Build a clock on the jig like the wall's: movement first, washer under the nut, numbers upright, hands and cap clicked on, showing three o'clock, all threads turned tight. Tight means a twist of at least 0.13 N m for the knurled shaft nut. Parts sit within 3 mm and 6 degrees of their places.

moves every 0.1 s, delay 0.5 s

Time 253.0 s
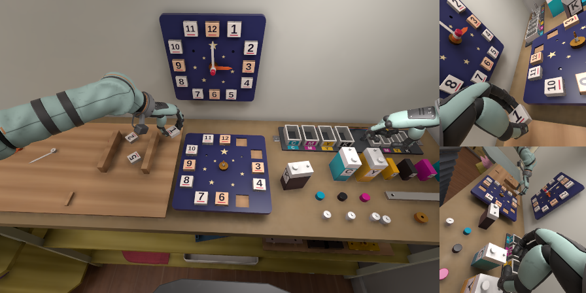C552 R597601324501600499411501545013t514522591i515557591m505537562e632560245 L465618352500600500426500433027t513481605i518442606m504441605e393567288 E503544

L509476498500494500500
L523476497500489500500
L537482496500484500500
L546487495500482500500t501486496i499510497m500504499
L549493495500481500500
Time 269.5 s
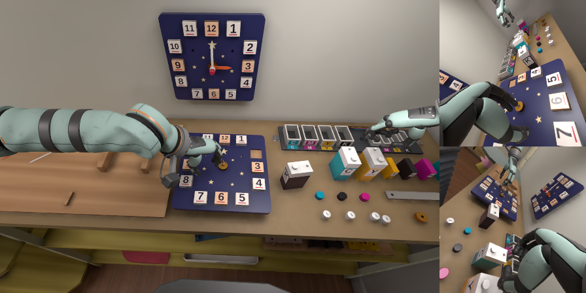C552 R596601324501600499411501545013t514522591i515557591m505537562e632560245 L490611316502600499419501441038t513486604i518436605m503435605e398559293 E503544

L475498516500481501500
L475499516501481500500
L475499516501481500500
L475499516500481501500
L475499516500481501500
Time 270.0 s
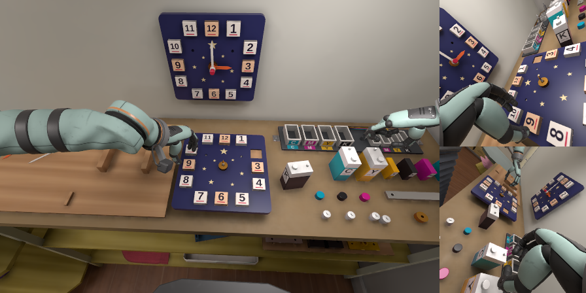C552 R596601324501600499411501545013t514522591i515557591m505537562e632560245 L477611326502600500446501416038t513486604i518436605m503435605e391558288 E503544

L475499516500481500500
L475499516500481500500e500495500
L475499516500481501500
L475498516500481501500
L475499516500481500500
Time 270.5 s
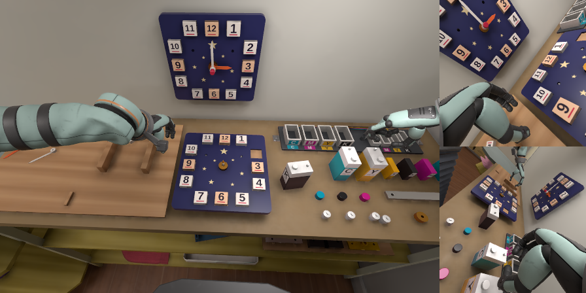C552 R596601324501600499411501545013t514522591i515557591m505537562e632560245 L463611336501600500479500402038t513486604i518436605m503435605e388556286 E503544

L475500516501481500500
L475501516501481501500
L475502516500481501500
L476504516500481500500
L476505516500481501500
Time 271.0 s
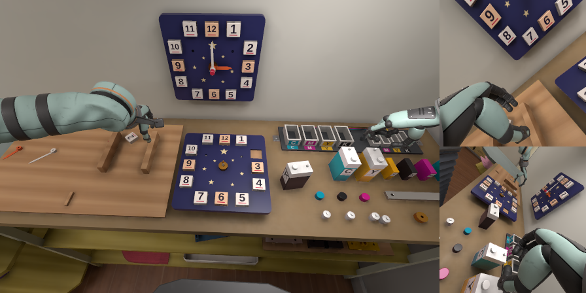C552 R596601324501600499411501545013t514522591i515557591m505537562e632560245 L449611345501600500516500401038t513486604i518436605m503435605e388554285 E503544

L477509515500481501500
L480513513500481500500
L485518509500484500500
L491521505501488501500
L496517501501493501500
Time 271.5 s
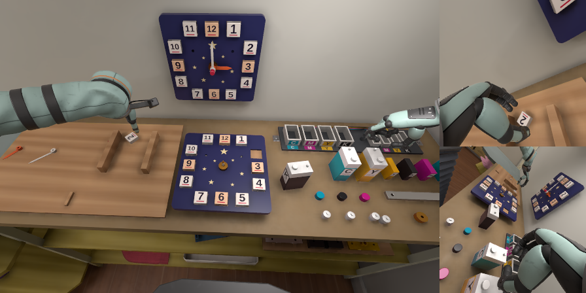C552 R596601324501600499411501545013t514522591i515557591m505537562e632560245 L436613355501600500550500414038t513486604i518436605m503435605e389554287 E503544

L499508499
hold
hold
hold
hold
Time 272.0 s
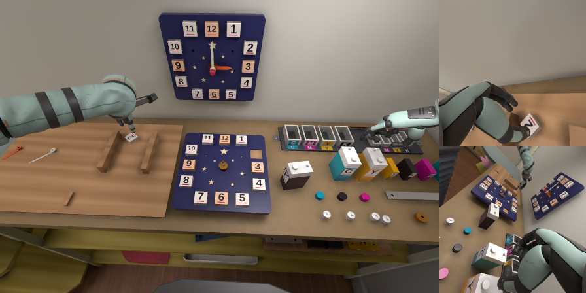C552 R596601324501600499411501545013t514522591i515557591m505537562e632560245 L428623360500600500573500432038t513486604i518436605m503435605e394559290 E503544

hold
L500498499
L500497499
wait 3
L499510499
L499519499500499499500
L499519499
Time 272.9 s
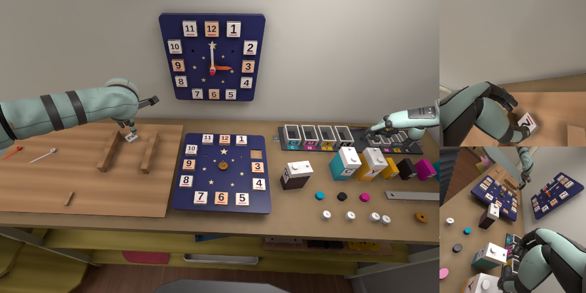C552 R596601324501600499411501545013t514522591i515557591m505537562e632560245 L428624360500600500574500432038t513486604i518436605m503435605e395561291 E503544

L499514499500500500500
L499508499
hold
hold
hold
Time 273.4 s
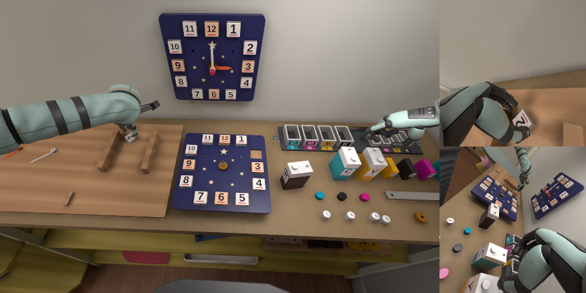C552 R596601324501600499411501545013t514522591i515557591m505537562e632560245 L428629360500600500574500433038t513486604i518436605m503435605e396563291 E503544

Lt500495500i500505500m500505500
hold
Lt500495500i500505500m500505500
Lt500496500i500505500m500505500
Lt500501500i500501500m500505500
Lt500497499i500502499m500501499
Lt501491498i499505499m500501499
